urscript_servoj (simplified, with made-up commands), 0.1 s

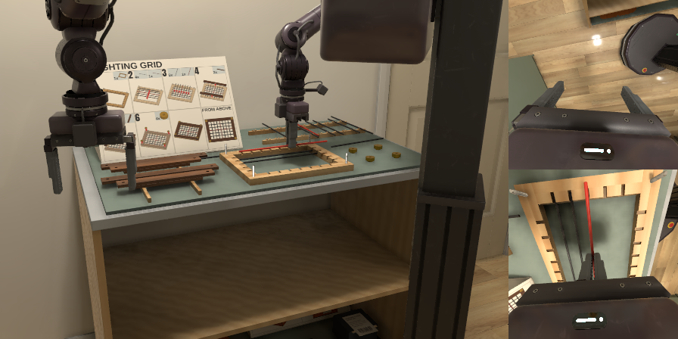R joints 72 79 -110 119 -57 -21 81, 305 -330 70, 0 0 -100, -68 73 0, 4. L joints 107 60 -128 103 -65 3 -111, 450 329 162, 0 0 -100, -88 -47 0, 110. Torso joints 831. Base. Camera -87 990 463, 34 -88 -32, -94 -35 0
right: servoj([1.2536, 1.3869, -1.9249, 2.0822, -0.9877, -0.3637, 1.4201])
right: rq_move(246)
left: servoj([1.8588, 1.0400, -2.2399, 1.7947, -1.1315, 0.0499, -1.9400])
left: rq_move(0)
set_torso([0.831])
set_base([0.000, 0.000, 0.0000])

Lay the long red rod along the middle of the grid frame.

right: servoj([1.2203, 1.3665, -1.9378, 2.0484, -0.9266, -0.3711, 1.3835])
right: rq_move(255)
set_base([0.000, 0.000, -0.0004])
